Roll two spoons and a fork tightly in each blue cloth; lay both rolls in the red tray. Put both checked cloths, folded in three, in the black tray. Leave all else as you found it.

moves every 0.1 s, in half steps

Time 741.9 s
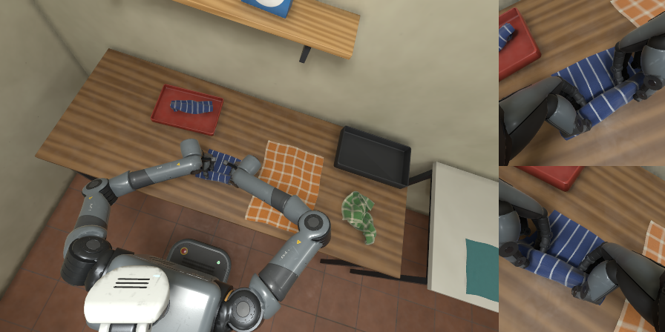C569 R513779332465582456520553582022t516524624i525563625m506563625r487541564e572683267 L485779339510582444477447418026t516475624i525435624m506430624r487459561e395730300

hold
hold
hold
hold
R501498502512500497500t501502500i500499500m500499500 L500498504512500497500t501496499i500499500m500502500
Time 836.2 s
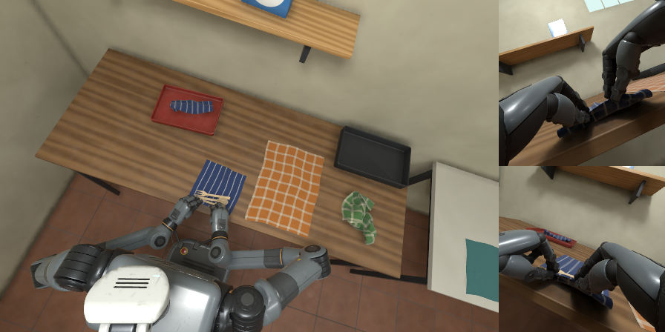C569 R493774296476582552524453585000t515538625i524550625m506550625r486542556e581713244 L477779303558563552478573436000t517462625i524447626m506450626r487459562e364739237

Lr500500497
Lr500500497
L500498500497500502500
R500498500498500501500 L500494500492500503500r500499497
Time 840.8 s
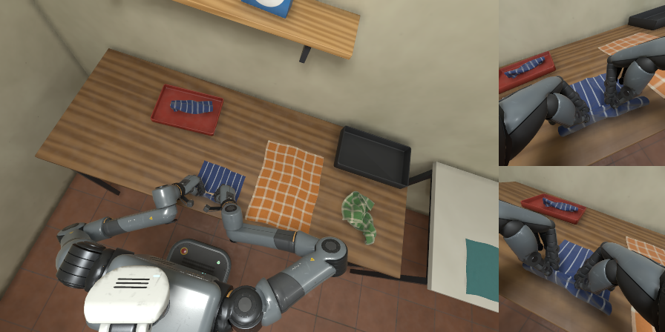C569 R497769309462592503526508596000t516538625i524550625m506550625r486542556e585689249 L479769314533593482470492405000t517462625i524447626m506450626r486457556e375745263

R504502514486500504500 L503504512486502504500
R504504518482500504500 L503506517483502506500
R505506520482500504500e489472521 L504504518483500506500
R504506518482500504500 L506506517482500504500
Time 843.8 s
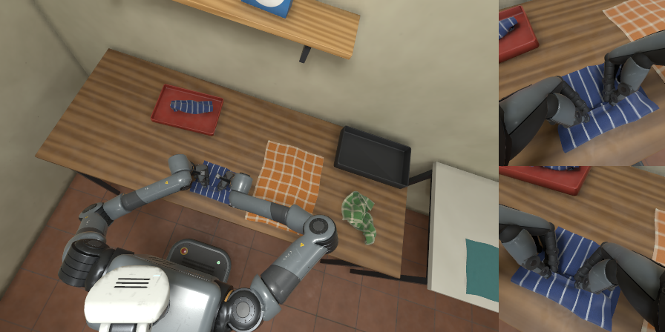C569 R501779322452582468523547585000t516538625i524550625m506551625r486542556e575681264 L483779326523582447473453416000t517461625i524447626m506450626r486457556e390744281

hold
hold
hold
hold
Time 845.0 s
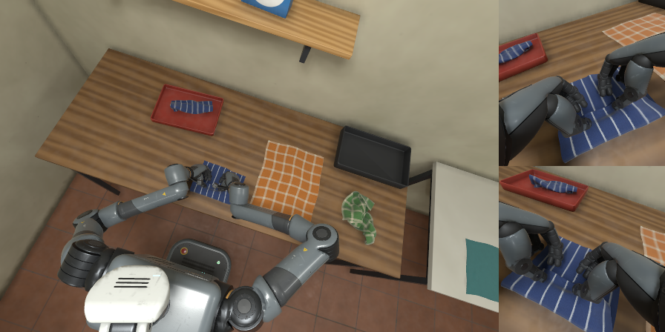C569 R502780325459590489526523594023t517527623i525566624m506566625r487540566e580689258 L483780328529590468471477407023t517473623i525434625m506434624r487460566e385746274

R500496500520502497500 L500494500519500493500
R499496498518500496500 L499496498517500494500
R500496500512500497500
R500498500 L500498500503500498500
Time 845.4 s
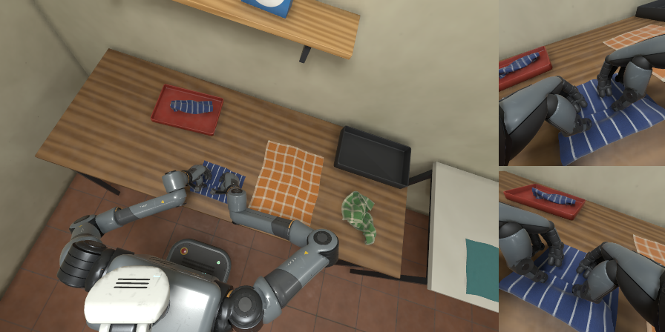C569 R501779325461592500527511596023t517527623i525566624m506567625r487540567e581694255 L483779328533592479470489405023t517473624i525434624m506434625r487460567e382747270

hold
hold
hold
R500494500t500497500i500503500m500503500 L500494500t500503500i500497500m500497500
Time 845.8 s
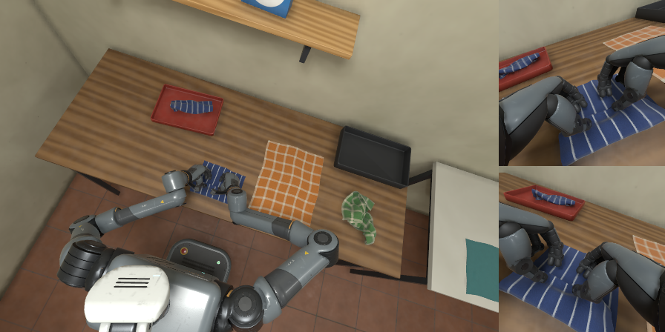C569 R502779325461592501527511596023t517527623i525566624m506567625r487540567e582694254 L483778329533592479470490405023t517473624i525434624m506434625r487460567e382746270

R501486502t500496500i500504500e499482506 L501488502t500508500i501492500m500491500
R504476507m500503500e500474504 L500482504t500512500i501488500m500488500
R505472511497498499500 L501476506501500502500
R510476520488498500500 L502478511503500505500m500495500
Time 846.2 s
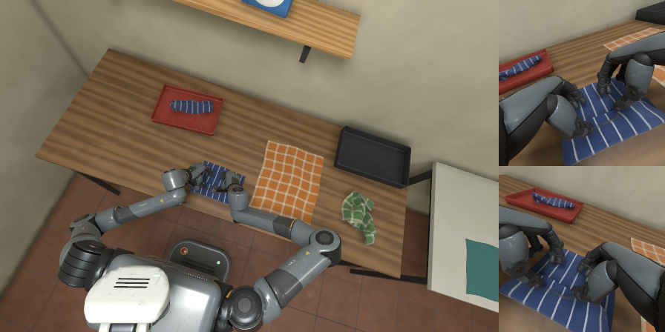C569 R502775326461592500527511596030t517524623i526570624m506570625r487540567e582689255 L484776329533592480470490405041t517482624i526424624m506424625r487460567e383746272

R516486525478500502500 L502482515505502508500
R519492531473500502500 L503490520508504514500
R520494532472498504500 L502494522511504517500
R518496533472498504500 L503498524512502519500e515488535
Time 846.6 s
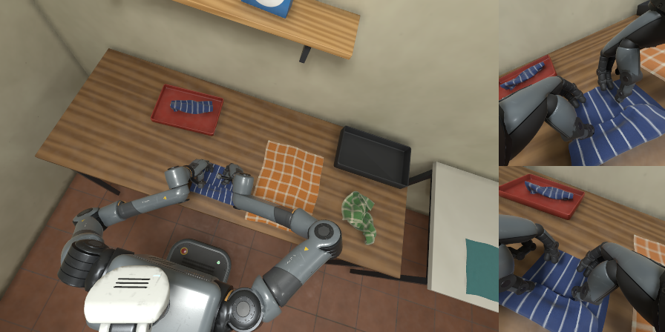C569 R506772332459590483525529592030t517523623i526570624m506570625r487540567e578679261 L484772334524596485469492405047t517485624i526421624m506421625r487460567e385744277

R517498534472500504500 L505500523512502519500
R516500533472500504500 L505506523511502517500
R514502534473498505500 L505510523509502515500
R514502534473498505500 L504514521508502514500
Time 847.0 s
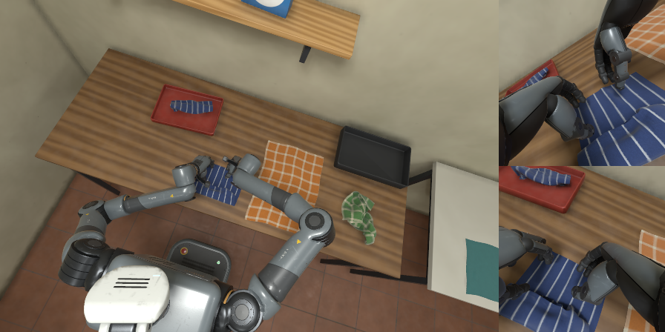C569 R510772339456583465523548585030t517523623i526570624m506570625r487540567e570675269 L484774339511599492468496405047t517485624i526421624m506421625r487460567e389743284

R512502530472500504500 L504514521510502513500
R510502527476500503500e466522528 L504512518509502511500
R508504524479498504500 L502512515508502509500
R506502517485498502500 L502508511504502507500
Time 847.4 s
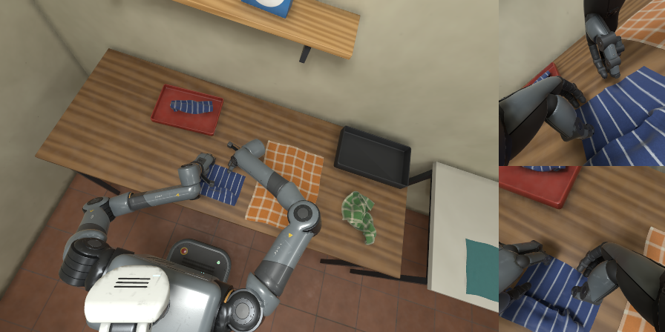C569 R512772344454575452521562576030t517523623i526570624m506570625r487540567e563681275 L485776343503600498467499406047t517485624i526421624m506421625r487460567e392742286

R504502510489500502500 L503506508503500505500
hold
hold
hold
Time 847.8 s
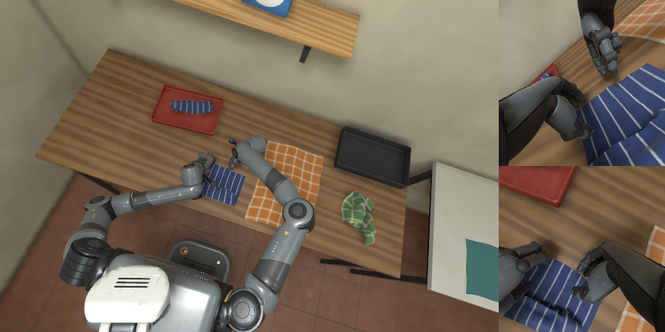C569 R512772346453570447520567571030t517523623i526570624m506570625r487540567e561683276 L485777344500600500467500406047t517485624i526421624m506421625r487460567e393742287

L499502498
L498508501
L498512501
L500514500
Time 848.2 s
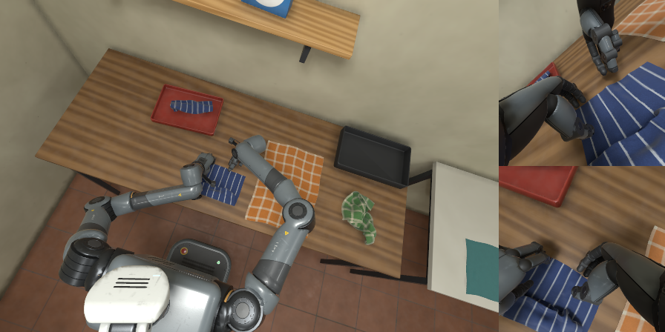C569 R512772346453571447520567571030t517523623i526570624m506570625r487540567e561683276 L485778345500600500467500406047t517485624i526421624m506421625r487460567e393742287

L500516500
L500518500
L499516498
L500512500
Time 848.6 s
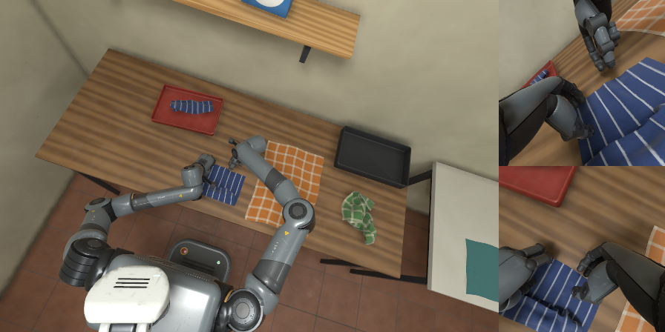C569 R512772346453571447520567571030t517523623i526570624m506570625r487540567e561683276 L485782344500600500467500406047t517485624i526421624m506421625r487460567e393743286

L500508500
L500504500
Lm500499500
L500504500
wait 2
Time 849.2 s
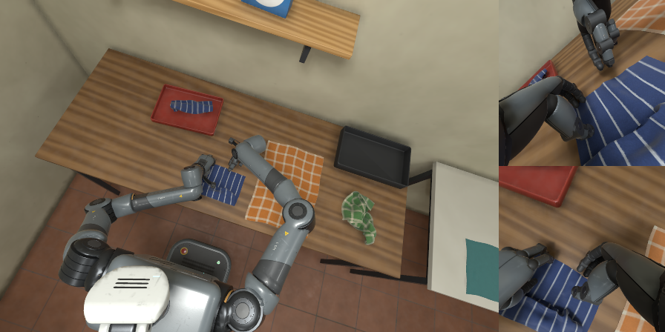C569 R512772346453571447520567571030t517523623i526570624m506570625r487540567e561683276 L485783344500600500467500406048t517485624i526421624m506421624r487460567e393743286

L498504497t500497500i500503500m500502500
L497504495t500495500i500505500m500505500
L496504493t500495500
L496504493t500496500i500504500m500505500
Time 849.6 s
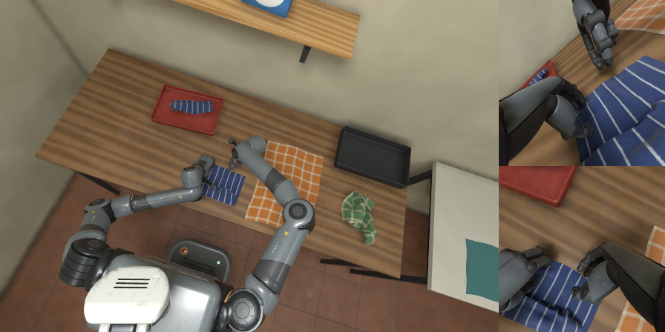C569 R512772346453571447520567571030t517523623i526570624m506570625r487540567e561683276 L485783344500600500467500406040t517482624i526425624m506425624r487460567e393743285

L497504495t500496500i500504500m500504500
R501500502 L497504495t500496500i500504500m500504500
L496504493t500496500i500504500m500504500
L497504492t500496500i500504500m500504500
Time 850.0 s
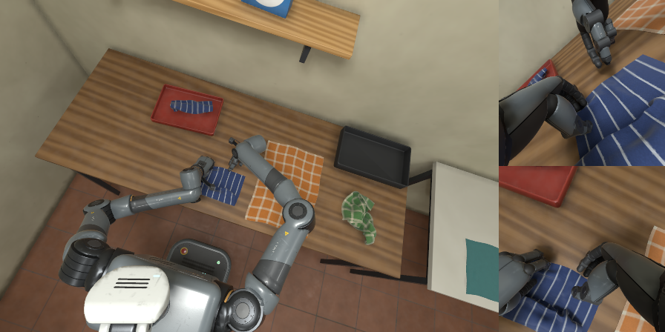C569 R512772346453571447520567571030t517523623i526570624m506570625r487540567e561683276 L484783342500600500467500406029t517476623i526430624m506431624r487460567e392743284

L497504492t500496500i500504500m500504500
L496504493t500497500i500504500m500504500
L496504493t500497500i500504500m500504500
L499504494t500497500i500504500m500504500
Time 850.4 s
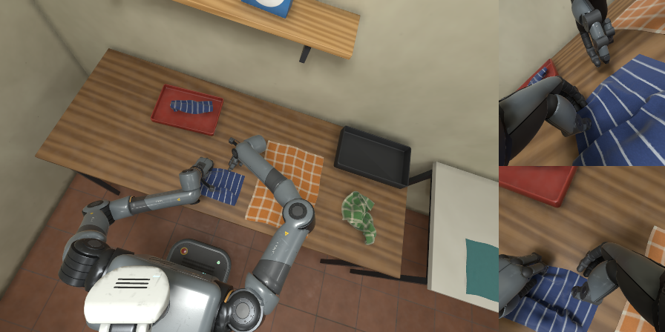C569 R512772346453571447520567571030t517523623i526570624m506570625r487540567e561683276 L483783341500600500467500406020t517471623i525435624m506435624r487460567e391743284

L497504492i500504500m500504500
L497504492t500497500i500504500m500504500
L497504492i500504500m500504500
L497504492t500498500i500504500m500504500
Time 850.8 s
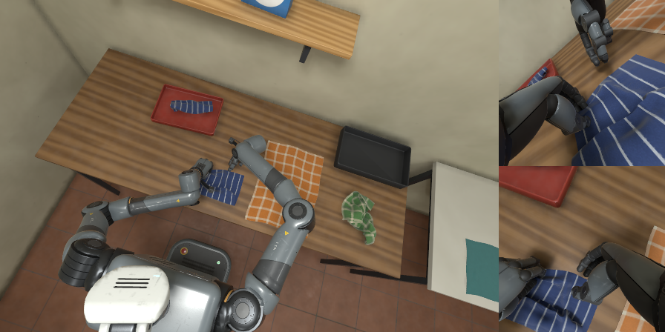C569 R512772346453571447520567571030t517523623i526570624m506570625r487540567e561683276 L483783340500600500467500406011t517468623i525440624m506440624r487460567e391744283

L497504492t500498500i500504500m500504500
Lt499497500i500504500m500504500
L498504497i500505500m500504500
Lt500497500i500505500m500505500
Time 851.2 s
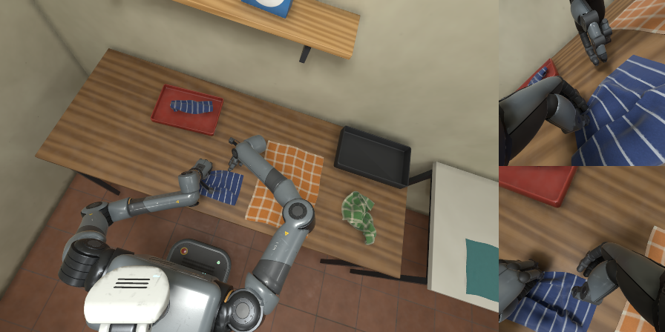C569 R512772346453571447520567571030t517523623i526570624m506570625r487540567e561683276 L483783339500600500467500406004t517465623i524445625m506445624r487460567e390744282

Lt500497500i500505500m500505500
Li500505500m500505500
Lt500497500i500505499m500505500
Lt500496500i500505499m500504500
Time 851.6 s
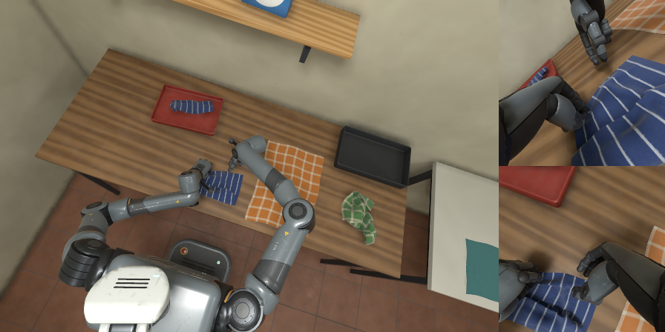C569 R512772346453571447520567571030t517523623i526570624m506570625r487540567e561683276 L483783339500600500467500406000t517463623i524449625m506450625r487460567e390744282

hold
Lt500497499i500503499m500502499
Lt501492498i500505498m500504498r500500498
Lt501490497i500506498m500505498r500500497
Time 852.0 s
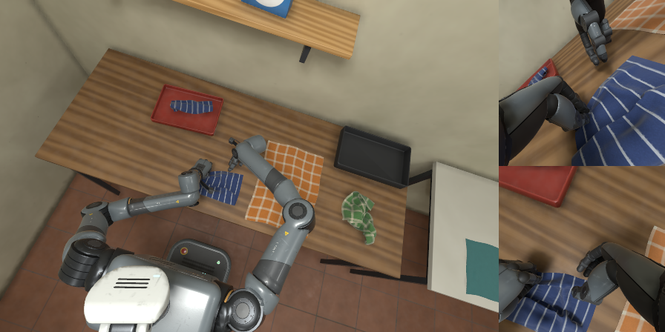C569 R512772346453571447520567571030t517523623i526570624m506570625r487540567e561683276 L483783339500600500467500406000t517464624i524450625m506451625r487460566e390744282

Lm500505498
L499502498502500499500r500500497
L498498497503500498500r500500497
L498492497504500495500
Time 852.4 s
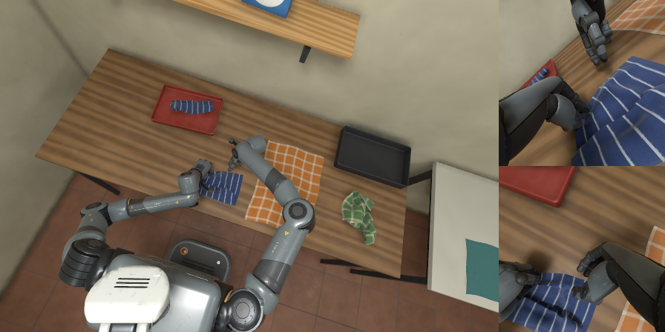C569 R512772346453571447520567571030t517523623i526570624m506570625r487540567e561683276 L483783339501600502467502406000t516464624i524450625m506452625r487460562e390744282

L500486496506500494500r500500497
L497482495507500493500
L497484495507502493500r500500497e481496493
L499486494510502489500r500499497e479496489
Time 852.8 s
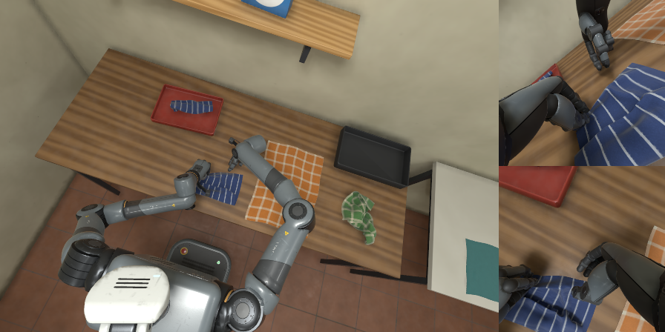C569 R512772346453571447520567571030t517523623i526570624m506570625r487540567e561683276 L482779338507600507466509406000t516464624i524450625m506452625r487460559e387744280

L497488492511500488500
L495488492513500490500
L497488492513502490500r500499499
L497488492511502488500
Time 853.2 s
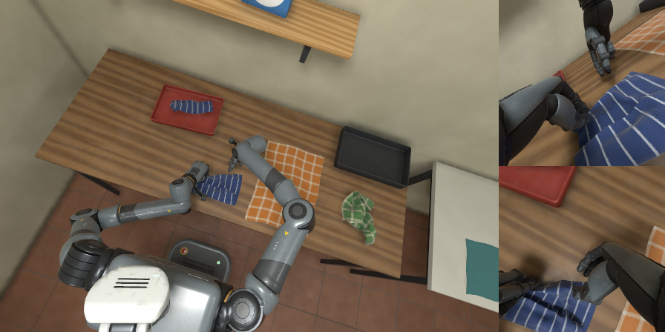C569 R512772346453571447520567571030t517523623i526570624m506570625r487540567e561683276 L482777336515598516467520408000t516464624i524450625m506452625r487458557e382744276

L495490492511500488500r500499499
L495490492511500491500
L497490492509502492500
L500492496507502493500
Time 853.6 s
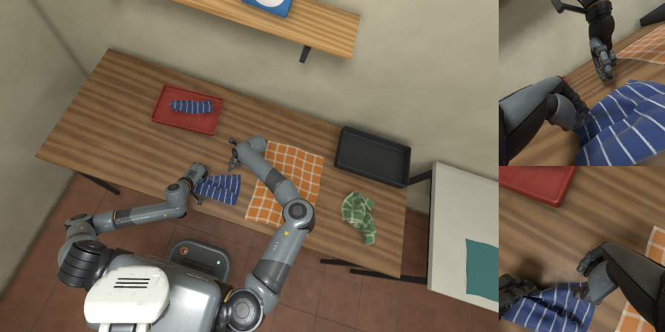C569 R512772346453571447520567571030t517523623i526570624m506570625r487540567e561683276 L482774335522595523468529410000t516464624i524450625m506452625r486457556e379744271

L499498498504500495500
hold
L500500500
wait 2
R496502498500498500500 L499498498503500498500
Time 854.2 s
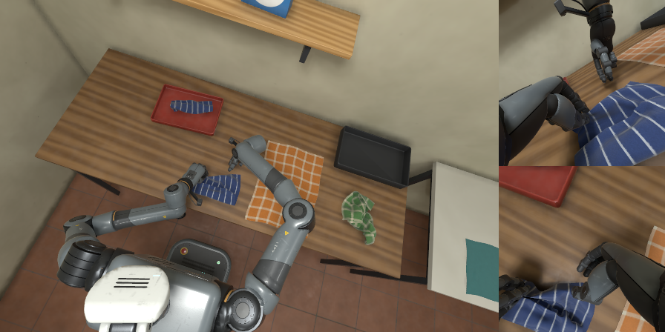C569 R512772346453571447520567571030t517523623i526570624m506570625r487540567e561683276 L482774335523594524468531410000t516464624i524450625m506452625r486457556e378744270

R493504497499496498500 L498496497505500497500
R491506494499492498500 L497494495507502496500
R489508493499490498500 L497492495509502492500t501489497
R487508494497492499500 L497492492511502491500
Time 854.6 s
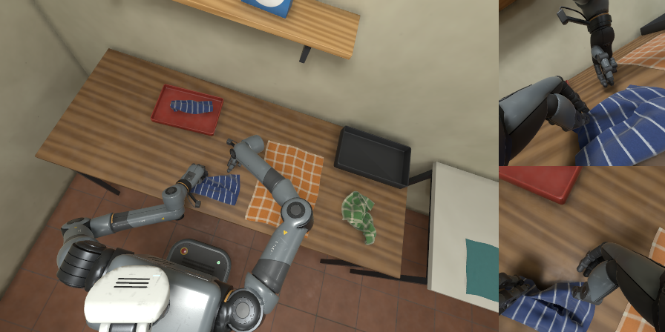C569 R511774345457571444517567572030t517523623i526570624m506570625r487540567e559684277 L481773334527592528469536412000t516464624i524450625m506452625r486457556e376744267

R487508494496492498500 L499492491509502492500
R489510493498490497500 L497492492509502492500e488496484
R489512493498490497500 L497492492511502491500
R489510493499492498500 L497492492511502491500
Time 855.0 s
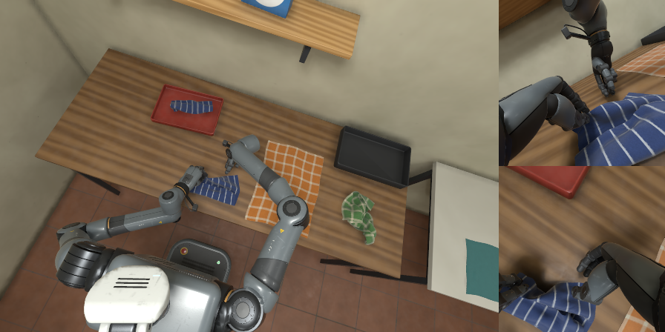C569 R509775343461570440514568572030t517523623i526570624m506570625r487540567e557685279 L481771333532588534470544415000t516464624i524450625m506452625r486457556e374744263

R489508493499492498500 L497492492509502492500
R490508495499492498500 L499494494507502493500
R490508495499494498500 L500494496507502493500
R492506495499496498500 L500496496
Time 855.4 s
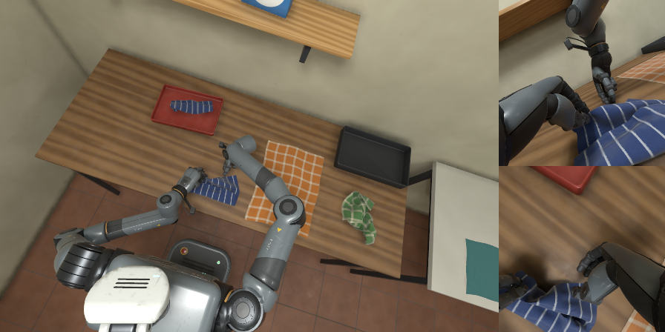C569 R506777342466570437510569572030t517523623i526570624m506570625r487540567e555687280 L481769331539583539471551419000t516464624i524450625m506452625r486457556e373744258

R496502498499496498500 L498498497503500498500
R499500498 L499498498
L500500500502500499500
hold
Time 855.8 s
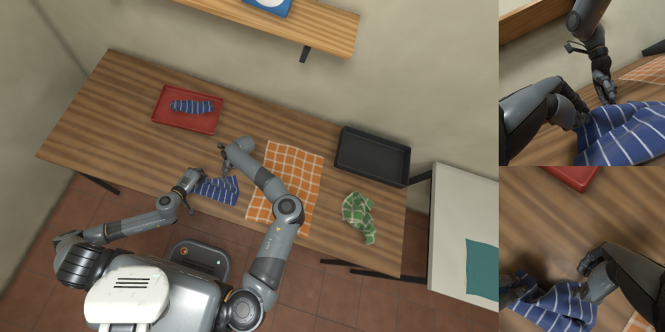C569 R505778341468570436510569571030t517523623i526570624m506570625r487540567e554687280 L481769331540582541472553420000t516464624i524450625m506452625r486457556e372745257

hold
hold
R494500499500496500500t500498500i500501500m500502500
R491498496500490500500t500493500i501507500m500507500
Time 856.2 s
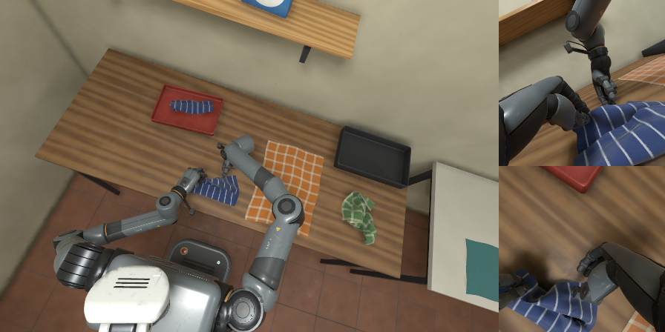C569 R505778341469570436508569572032t517523623i526571624m506571625r487540567e554687280 L481769331540582541472553420000t516464624i524450625m506452625r486457556e372745257

R487498494499486498500t500491500i501509500m500509500
R481498493499482498500
R480500491499480498500i500503500m500506500
R480500491497480499500
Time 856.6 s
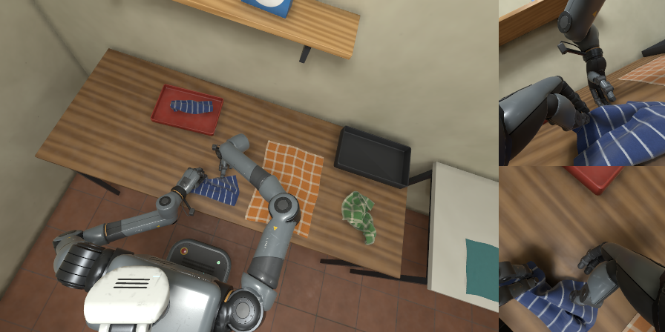C569 R502777340479570432500570572047t517515623i526579624m506578624r487540567e551687281 L481769331540582541472553420000t516464624i524450625m506452625r486457556e372745257

R479500489497480499500m500504500
R479502489497478499500e477500509
R481502488499478498500
R482502486499480498500
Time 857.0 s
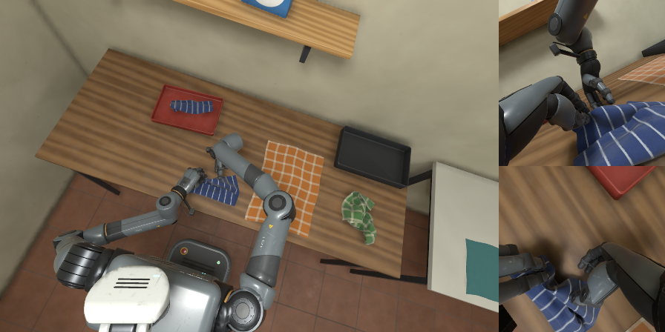C569 R498777338490570429489570570048t517514623i526579624m506579624r487540567e547687283 L481769331540582541472553420000t516464624i524450625m506452625r486457556e372745257

R488502481498486501500
R494502478498492501500
R499504479m500502501
R501504478499496498500
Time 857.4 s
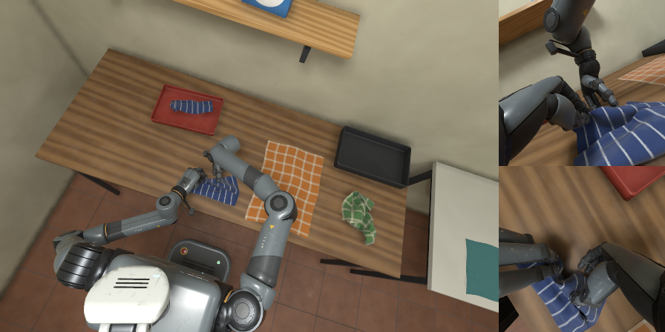C569 R497777334494570428485570570049t517514623i526579624m506580624r487540567e548686283 L481769331540582541472553420000t516464624i524450625m506452625r486457556e372745257

R504504476
R504504476
R508504479
R508504479
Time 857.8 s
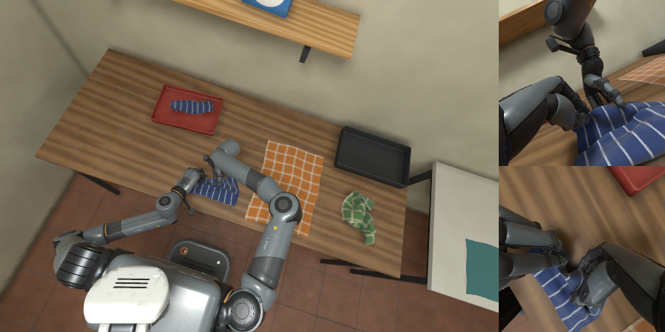C569 R498777330495570429485570570049t517514623i526579624m506580625r487540567e551685281 L481769331540582541472553420000t516464624i524450625m506452625r486457556e372745257

R506504480m500501500
R506504482
R506504487m500500501
R505504490
